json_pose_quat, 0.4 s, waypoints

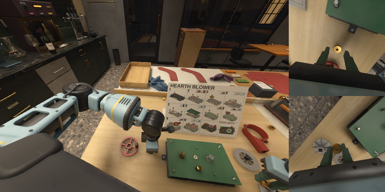R 400 -361 92, 1 -1 -100, 26 96 -1, 27. L 383 73 53, 1 1 -100, -94 -34 -1, 44. Base. Camera 184 31 561, 71 27 -65, 36 -93 0
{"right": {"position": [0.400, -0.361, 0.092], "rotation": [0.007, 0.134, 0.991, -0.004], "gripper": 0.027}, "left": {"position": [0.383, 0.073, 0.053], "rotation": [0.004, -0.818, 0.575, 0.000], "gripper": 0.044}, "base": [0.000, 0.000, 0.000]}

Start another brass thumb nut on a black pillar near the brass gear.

{"right": {"position": [0.387, -0.288, 0.105], "rotation": [0.005, 0.031, 1.000, -0.001], "gripper": 0.000}, "left": {"position": [0.384, 0.078, 0.048], "rotation": [0.005, -0.822, 0.570, 0.001]}}
